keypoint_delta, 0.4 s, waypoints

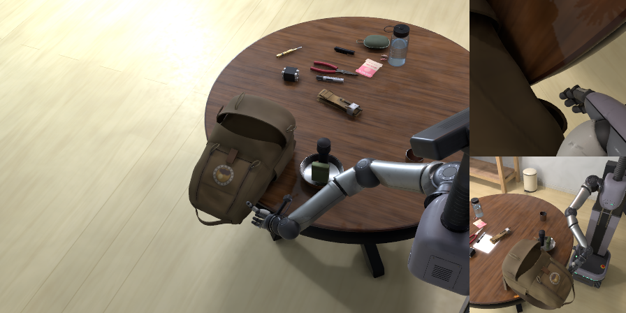R -107 1468 1038, -82 -7 56, 11 95 29, 81, tips 13 -31 89, 18 110 90, 4 111 91, -11 111 88. Camera 2268, -8 75 65, 99 11 0

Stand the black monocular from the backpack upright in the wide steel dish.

R490497507500502504499504498t500500500i500499501m500500500r500500500
